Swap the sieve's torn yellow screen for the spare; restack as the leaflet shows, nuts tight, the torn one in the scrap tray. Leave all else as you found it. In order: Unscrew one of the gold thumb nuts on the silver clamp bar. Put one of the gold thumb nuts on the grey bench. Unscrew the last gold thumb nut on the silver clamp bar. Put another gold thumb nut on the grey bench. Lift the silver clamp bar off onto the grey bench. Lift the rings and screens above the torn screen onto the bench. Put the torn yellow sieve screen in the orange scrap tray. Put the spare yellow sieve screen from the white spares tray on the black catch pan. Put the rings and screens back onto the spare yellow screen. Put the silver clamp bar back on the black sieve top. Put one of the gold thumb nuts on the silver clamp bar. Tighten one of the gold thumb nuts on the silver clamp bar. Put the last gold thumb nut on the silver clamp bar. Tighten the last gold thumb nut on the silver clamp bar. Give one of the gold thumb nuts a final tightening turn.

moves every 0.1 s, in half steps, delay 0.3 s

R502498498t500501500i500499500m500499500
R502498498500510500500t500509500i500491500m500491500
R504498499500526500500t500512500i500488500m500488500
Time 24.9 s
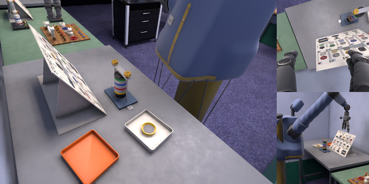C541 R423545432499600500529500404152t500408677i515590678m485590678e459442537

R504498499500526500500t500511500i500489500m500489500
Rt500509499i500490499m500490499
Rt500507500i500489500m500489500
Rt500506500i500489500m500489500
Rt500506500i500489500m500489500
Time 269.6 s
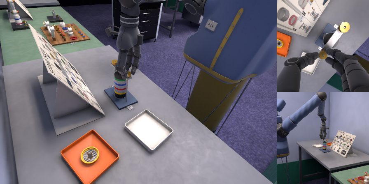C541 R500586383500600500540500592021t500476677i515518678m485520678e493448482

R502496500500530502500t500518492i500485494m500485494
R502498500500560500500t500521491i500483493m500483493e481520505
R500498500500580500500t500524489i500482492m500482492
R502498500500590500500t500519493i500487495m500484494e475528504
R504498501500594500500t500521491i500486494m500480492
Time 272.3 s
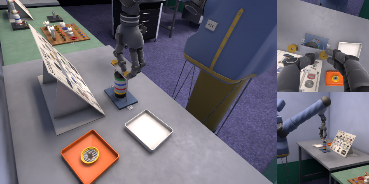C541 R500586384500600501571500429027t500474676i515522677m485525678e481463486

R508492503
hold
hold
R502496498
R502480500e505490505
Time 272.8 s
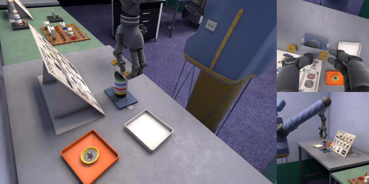C541 R500585384500600500571500429033t500472676i515527678m485526678e481463486

R504462501t500495500i500505500m500505500e510480512
R506440501500498500500t500487500i500513500m500513500e516472516
R510428503500492500500t500486500i500514500m500514500e519466519
R515422506500482500500i500510500m500510500e523460522
R523430511500472500500e525462522
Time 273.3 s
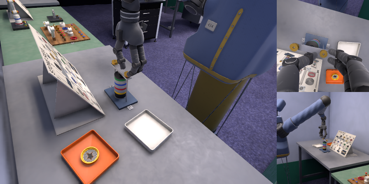C541 R500581384500600500571500429033t500472676i515527678m485527678e482460488

R530442516500464500500e525466522
R532452519500460500500e523470522
R526464516500466500500
R521476511502476498500
R512488504502488498500
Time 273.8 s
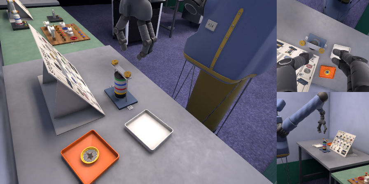C541 R504563387500600499584500445060t500458676i515540678m485540678e490449494

hold
R504500499500500500500
R504498501
hold
hold
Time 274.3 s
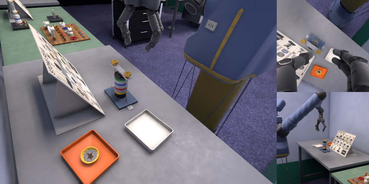C541 R508558389500600500593500462060t500458676i515540678m485540678e493445497

hold
hold
hold
hold
hold
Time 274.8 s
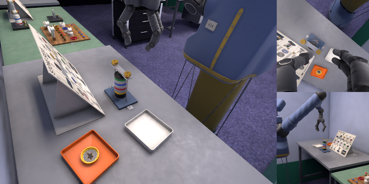C541 R508558389500600500593500462060t500458676i515540678m485540678e493445497

hold
hold
hold
hold
hold
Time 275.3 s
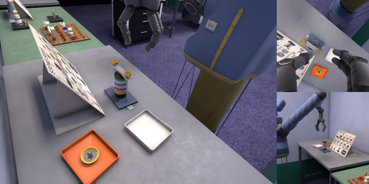C541 R508558389500600500593500462060t500458676i515540678m485540678e493445497

done
